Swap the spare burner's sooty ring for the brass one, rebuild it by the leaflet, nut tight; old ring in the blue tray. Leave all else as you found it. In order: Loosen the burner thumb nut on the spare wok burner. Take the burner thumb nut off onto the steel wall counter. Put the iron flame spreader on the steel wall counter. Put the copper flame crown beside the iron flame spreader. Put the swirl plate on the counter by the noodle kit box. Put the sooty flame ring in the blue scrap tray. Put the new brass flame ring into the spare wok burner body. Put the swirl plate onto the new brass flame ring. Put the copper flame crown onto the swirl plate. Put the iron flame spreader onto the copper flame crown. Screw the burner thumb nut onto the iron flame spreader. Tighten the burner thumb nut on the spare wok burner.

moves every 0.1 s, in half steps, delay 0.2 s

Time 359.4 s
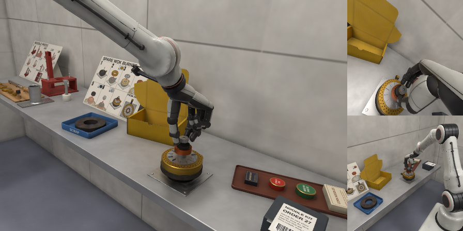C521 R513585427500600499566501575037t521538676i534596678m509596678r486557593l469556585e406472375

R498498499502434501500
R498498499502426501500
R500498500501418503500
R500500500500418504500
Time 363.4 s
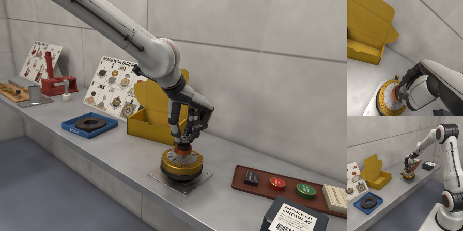C521 R513585428499600501578500562019t522546676i534587679m509587678r486561579l469559572e403471376

R497494498498532499500
R497494498498530499500
R497494498498530499500
R497494498498530499500
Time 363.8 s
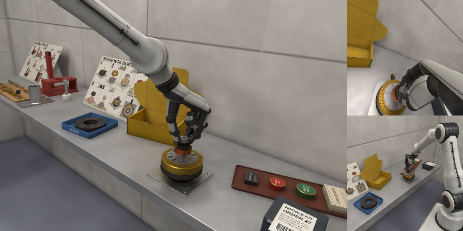C521 R513585428499600501590500544019t522546676i534587679m509587678r486561579l469559572e401470377

R496494500498530499500
R497494498498530499500
R497494501498530499500
R497494501497530501500
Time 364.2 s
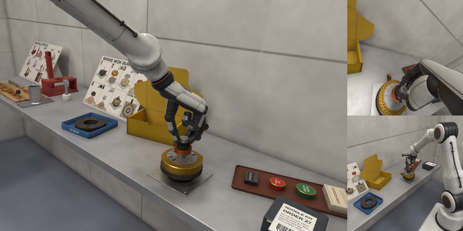C521 R513585427500600501597500522019t522546676i534587679m509587678r486561579l469559572e399469379

R496494500499540502500
R497496501500552500500
R497496501498560499500
R497494501497566501500
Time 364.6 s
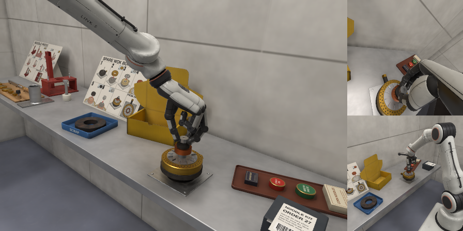C521 R513585428500600501599500489019t522546676i534586679m509587678r486561579l469559572e399470383

R497496501499576502500
R499496502499586502500
R498496503497590501500
R498496503497588501500
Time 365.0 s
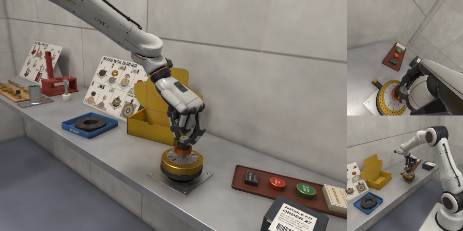C521 R513585428500600501578501438019t522546676i534586679m509587678r486561579l469559572e405477392

R498496503499582502500
R499496502501576503500
R499496502501574503500
R499496502501568503500
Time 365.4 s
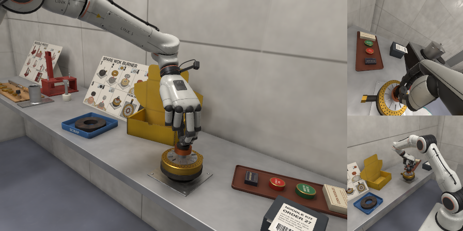C521 R513585428501600500533500406019t521546676i534586679m509587678r486561579l469559572e413488400

R499496502501560503500
R496498502501538503500
R496498502502516501500
hold
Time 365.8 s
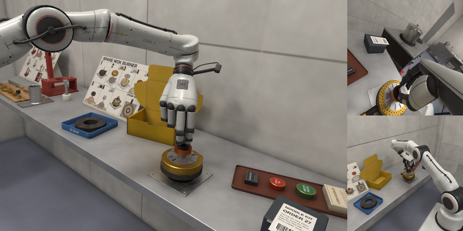C521 R514585428500600500486500401019t521546676i534586679m509587678r486561579l469559572e425508406

hold
R496496502500494500500t501513497i499491497m500492497
R496496502500486500500t500503499i500498499m500498499
R496496502500468500500t500499500i500501500m500501500
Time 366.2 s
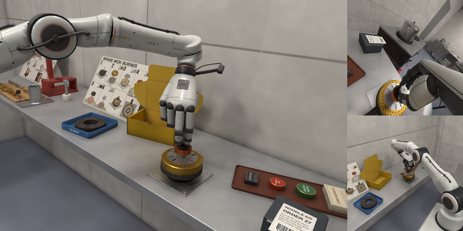C521 R514585428500600500483500401019t521546676i534586679m509587678r486561579l469559572e427512406

R496496502500450500500t499499500i499502500m500502500
R495496501501436498500t500498500i499502500m500502500
R496496500501428498500t500497500i500502500m500502500
R496494500501424498500t500493500i500508500m500506500r500499502l500499502
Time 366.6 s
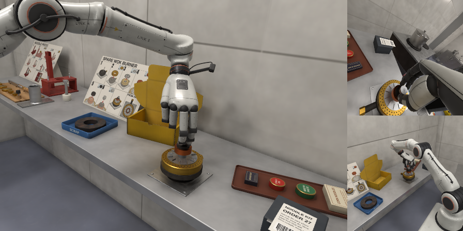C521 R513585428500600499518499402024t521544676i534589679m509590678r486561579l469559572e419497404

R496494500501420498500t500495500m500507499r500495505l501496504
R494494499501416498500i500504499m500504499r500498508l501498507
R493496496501412498500m500501500r500499505l501499504
R496496495501412498500i500499500r500500503l501500502
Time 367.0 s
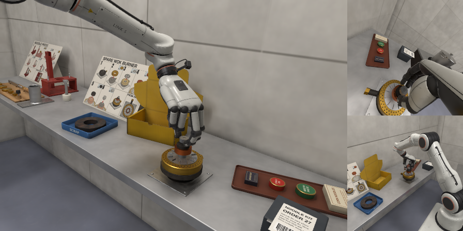C521 R513585428499600500565500424037t521538676i534596679m509596678r486557583l469556576e410483398

R496496495501420498500r500500503l501500502
R498494496502432497500m500499500r500500503
R498496496501440498500r500500503l500500502
R498496496503446499500r500500503l500500502
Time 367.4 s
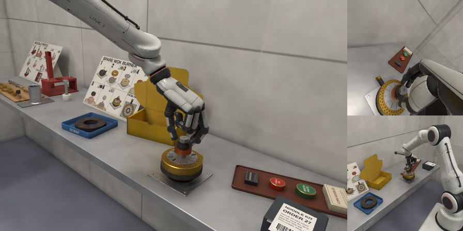C521 R513585428499600499597501477037t521538676i534596678m509596678r486557589l470556580e401472387

R498496496503456499500r500500503l500500503
R499496495501464498500r500500503
R499498497501470498500l501500502
R499498497503470499500
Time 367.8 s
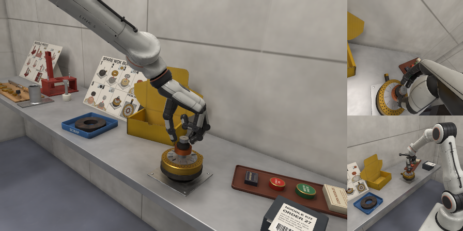C521 R513585428499600499599501514036t521538676i534595678m509595678r486557593l469556583e399469381

R499498497502470501500
R498498496500470500500
R498498496500470500500
R499498497502470501500
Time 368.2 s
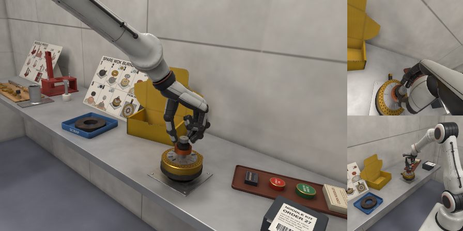C521 R513585427500600499592501539036t521538676i534596678m509595678r486557594l470556585e400469378

R501498498502468501500
R498498499502466501500
R498498499502466501500
R498498499503468499500
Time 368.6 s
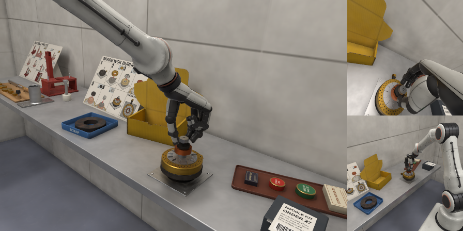C521 R513585427500600499582501558036t521538676i534596678m509595678r486557594l470556585e402470377

R498500499502464501500
R498498499502452501500
R498498499502440501500
R500498500502434501500
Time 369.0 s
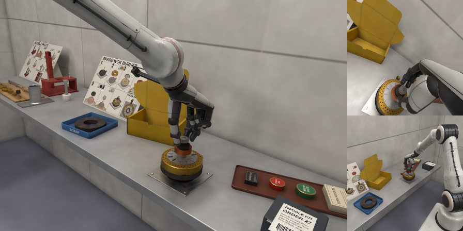C521 R513585427500600499563501578036t521538676i534595678m509595678r486557594l470556585e406472375

R500500500501424503500
R498500499499418502500
R498500499501420503500
R498500499500424504500
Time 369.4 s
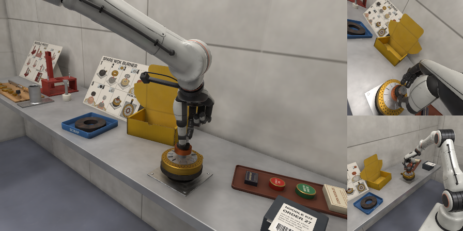C521 R513585427501600499514500599036t521538676i534595678m509595678r486557594l470556585e417481374

R498502499498426503500
R497500501498434503500
R496500502498444503500
R497500501498464503500
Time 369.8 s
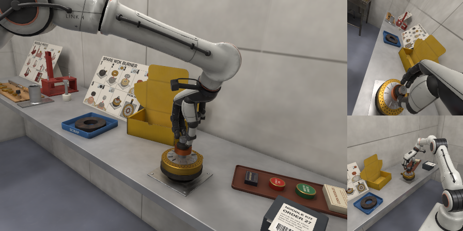C521 R514585427502600501458500591036t521538676i534595678m509595678r486557594l470556585e430497377

R496500500
R494498499498498503500
R496498500
hold
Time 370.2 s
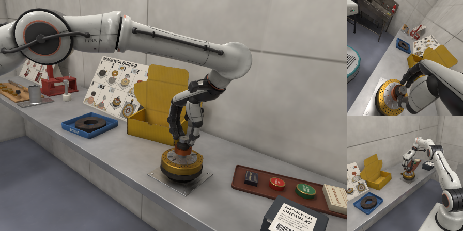C521 R514585428501600501439500579036t521538676i534595678m509595678r486557594l470556585e437511381

Ri500497499m500499500
Rt500504500i500494499m500495500
Ri500495500
Rt500504500i500497500m500495500
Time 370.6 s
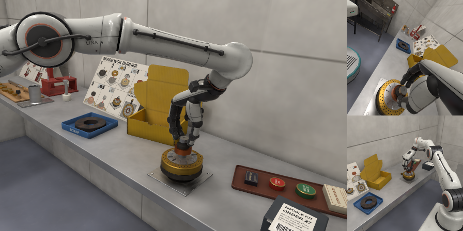C521 R514585428500600500439500579035t521538676i534594678m509595678r486557594l470556585e438512381

Rt500503500i500496500m500495500
Rt500503500i500496500m500495500
Rt500503500i500496500m500499500
Rt500501500i499499500m500499500
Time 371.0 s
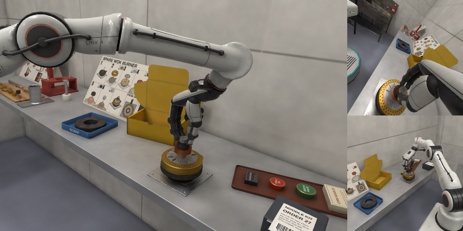C521 R514585428500600500439500579024t521543676i534588678m509588678r486557594l470556585e438512381

Rt501509498i499496499m500495498r500500497l500500498
Rt502517495i498492497m500491496r500500496l500500496
Rt502521493i498489496m500489495r500500496l501500496
R498498499500518500500r500500496l501501496
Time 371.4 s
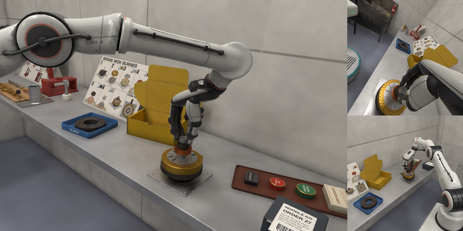C521 R514585428500600500439500579021t521545676i534587678m509587678r486557592l470556583e438512381

R497496498500542500500i498489497m499489496r500500496l501501497
R497496498501560498500r500500496l500501497
R497496498501570498500r499501496l500501497
R497496498502574497500
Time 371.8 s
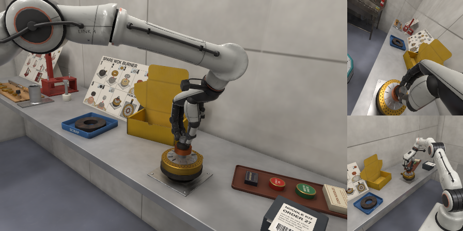C521 R514585428499600499457500590019t522546676i533587678m509586678r486557587l470557578e435505379

R496496495502580497500r500501496l500501497
R496496495502584497500
R495496497502582497500r500501497l500501497
R495496497500576496500
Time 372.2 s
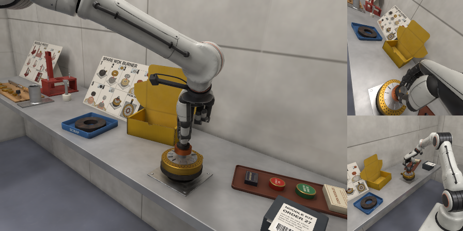C521 R513585428498600500513501599019t522546676i533587678m508586678r486558582l469558574e422486375

R495496497500572496500t501519494r499502499
R495496497499560497500
R497496498499544497500r499502499
R497496498498534496500
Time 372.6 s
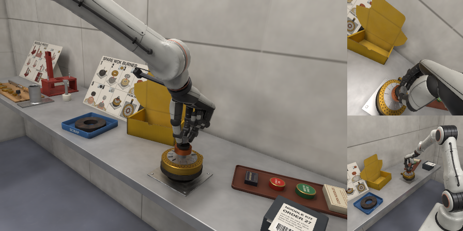C521 R513585428499600501568500574019t522546676i533587678m508586678r486560580l469559572e406473375

R497496498497532498500
R498496496498532499500
R497496498498532499500
R497496498498530499500
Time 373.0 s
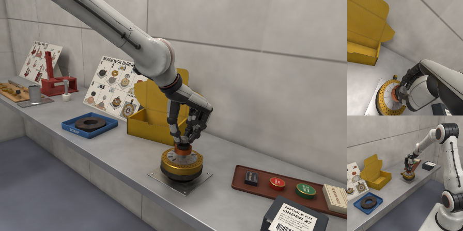C521 R513585428499600500583500556019t522546676i533587678m508586678r485561580l469559572e403471376

R497496498500530500500
R497496498500530500500
R497496498498530499500
R496496500498530499500
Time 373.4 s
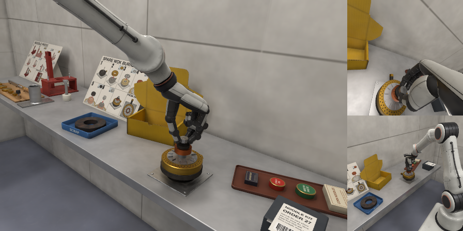C521 R513585427499600501593500536019t522546676i534587678m508586678r485561580l469559572e400469378

R496496500497530501500
R496496500497530501500t500519494
R496496500500536500500
R496496500500548500500
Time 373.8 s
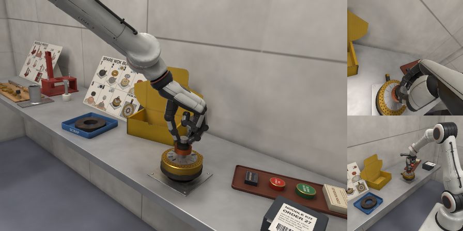C521 R513585427500600500599500514019t522546676i534587678m508586678r485561580l469559572e399469380

R497496501497556501500
R497496501497562501500
R497496501499572502500
R497498501499584502500
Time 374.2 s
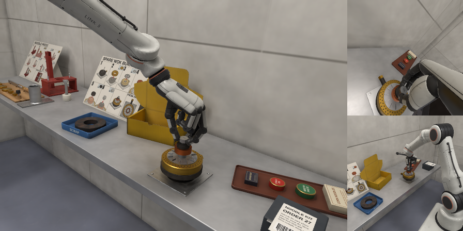C521 R513585428500600501596500471019t521546676i533587678m508586678r485561580l469559572e400472386

R498498503497590501500
R498498503497588501500
R498498503499584502500
R499498502501580503500
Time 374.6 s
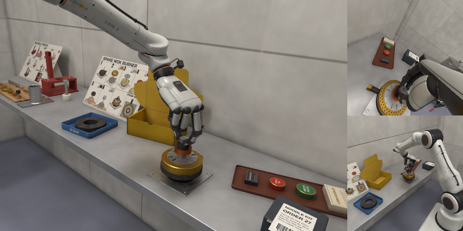C521 R513585428501600501565500424019t520546676i533586678m508587678r485561580l469559572e406479394

R499498502501574503500
R499498502501568503500
R499498502501562503500
R496498502501548503500
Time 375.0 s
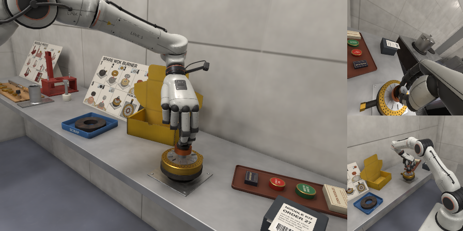C521 R514585428501600500512500401019t520546676i533586678m508587678r485561580l469559572e418496403

R496498502502526501500
R496498502502508501500
hold
hold
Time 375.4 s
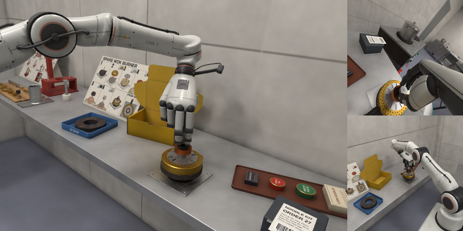C521 R514585428501600500483500401019t520546676i533586678m508587678r485561580l469559572e427511406

R496498502502494501500t501511497i499493498m500493497
R496498502502486501500t500502500i500499500m500499500
R496498502500468500500t500499500i500501500m500501500
R496498502500452500500t500499500i500501500m500501500
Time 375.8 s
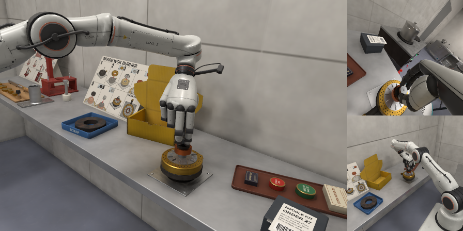C521 R514585428500600500486500401020t520546676i534587678m508587678r485561580l469559572e427512406

R495498501501438498500t500498500i500502500m500502500
R496496500501428498500t500498500i500502500m500502500
R494494499501422498500t500494500i500507499m500507499r500499502l501498503
R494494499501418498500t500494500m501507499r500499505l500498505
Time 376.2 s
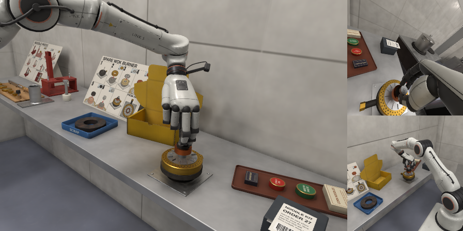C521 R513585428500600500532500405026t520543676i534590679m508590678r485561580l469559572e416492402

R494496499501416498500i500504500m501505500r501496507l501496506
R495496497501414498500t501499500m500501500r500498508l501498507
R496496495501412498500m500499500r500499506l501500505
R495496497501420498500t501500501r500501505l500501504
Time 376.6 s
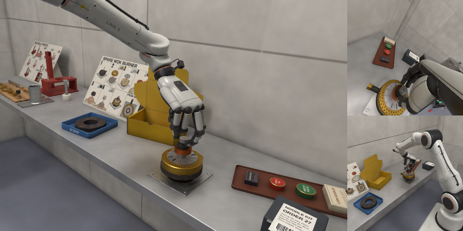C521 R513585428499600500577500436037t520538676i534596678m509597678r486557586l469555578e407480395

R496496495502434497500r500500503l501500503
R498496496501442498500r500500503
R498496496503446499500
R499496497503456499500
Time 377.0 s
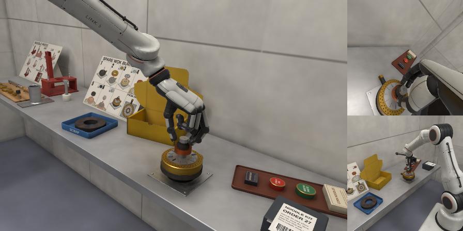C521 R513585428499600499599500488037t521538677i534596678m509596678r486557593l470556584e400471385

R500496496501464498500
R500496496501468498500
R498498496503472499500
R498498496502472501500
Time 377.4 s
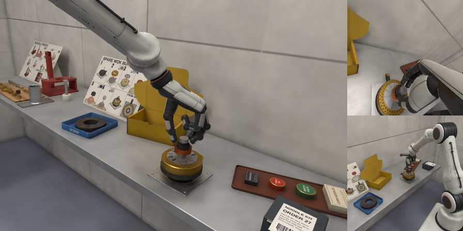C521 R513585428500600499598500520037t521538677i534596678m509596678r486557594l470555584e399469380

R498498496502470501500
R499498497500470500500
R499500497500468500500
R499500497502468501500
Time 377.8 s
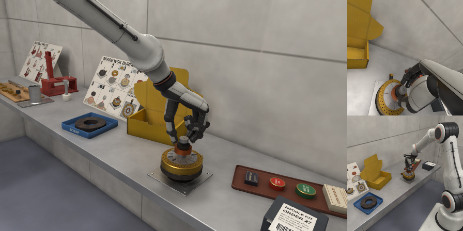C521 R513585427500600499591500541037t521538677i534596678m509596678r486557594l470555584e400469378

R499498497502468501500
R498498499502466501500
R500498500502466501500
R498498499502464501500
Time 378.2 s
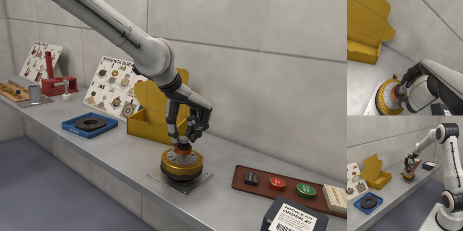C521 R513585427500600499576501565037t521538677i534596678m509596678r486557594l470555584e403471376

R498498499502452501500
R498498499502440501500
R500500500501434503500
R500500500501426503500
